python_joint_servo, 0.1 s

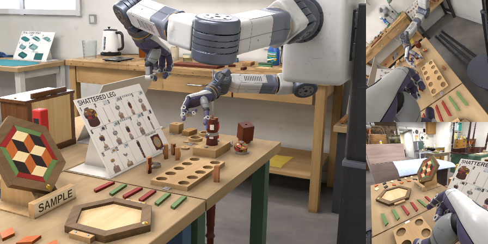R joints 23 35 -41 97 93 -47 -13, 474 -33 180, -29 64 -71, 75 61 24, 43, tips 15 7 124, 15 87 125, 6 43 74, -9 40 66, -21 39 60. L joints 50 81 -42 111 -59 83 116, 400 330 370, 0 0 -100, 3 100 0, 23, tips 16 -21 107, 17 -73 108, 6 -44 74, -10 -40 66, -21 -39 59. Torso joints 816. Base. Camera -315 1531 587, 46 -86 -23, -88 -47 0
right.servo_j([0.408, 0.619, -0.715, 1.698, 1.616, -0.812, -0.220])
right.gripper.move(0.043)
right.move_thumb(0.015, 0.007, 0.124)
right.move_index(0.015, 0.087, 0.125)
right.move_middle(0.006, 0.043, 0.074)
right.move_ring(-0.009, 0.040, 0.066)
right.move_little(-0.021, 0.039, 0.060)
left.servo_j([0.873, 1.422, -0.727, 1.939, -1.029, 1.456, 2.033])
left.gripper.move(0.023)
left.move_thumb(0.016, -0.021, 0.107)
left.move_index(0.017, -0.073, 0.108)
left.move_middle(0.006, -0.044, 0.074)
left.move_ring(-0.010, -0.040, 0.066)
left.move_little(-0.021, -0.039, 0.059)
torso.move(0.816)
base.move(0.000, 0.000, 0.000)

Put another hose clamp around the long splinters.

right.servo_j([0.469, 0.511, -0.774, 1.531, 1.551, -0.816, -0.216])
right.move_thumb(0.015, 0.006, 0.125)
right.move_ring(-0.010, 0.040, 0.065)
left.servo_j([0.872, 1.422, -0.728, 1.938, -1.028, 1.455, 2.032])
left.move_thumb(0.017, -0.020, 0.106)
left.move_middle(0.007, -0.044, 0.074)
